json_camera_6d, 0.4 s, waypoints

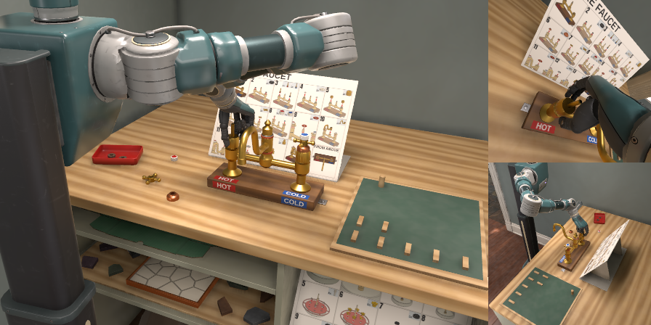R -31 -67 1277, -1 90 43, 54 -36 76, 42, tips 15 18 125, 24 76 126, 7 75 125, -10 40 66, -22 40 59. Base. Camera 1512, 2 -89 -45
{"arm": {"position": [-0.031, -0.067, 1.277], "rotation": [-0.841, -0.243, 0.483, 0.540, -0.356, 0.763], "gripper": 0.042, "thumb": [0.015, 0.018, 0.125], "index": [0.024, 0.076, 0.126], "middle": [0.007, 0.075, 0.125], "ring": [-0.010, 0.040, 0.066], "little": [-0.022, 0.040, 0.059]}, "base": [0.000, 0.000, 0.000]}

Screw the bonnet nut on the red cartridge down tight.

{"arm": {"position": [-0.031, -0.067, 1.277], "rotation": [-0.986, 0.058, -0.155, -0.165, -0.428, 0.889], "gripper": 0.042, "thumb": [0.015, 0.018, 0.125], "index": [0.024, 0.076, 0.126], "middle": [0.007, 0.075, 0.125], "ring": [-0.010, 0.040, 0.066], "little": [-0.021, 0.039, 0.060]}, "base": [0.000, 0.000, 0.000]}
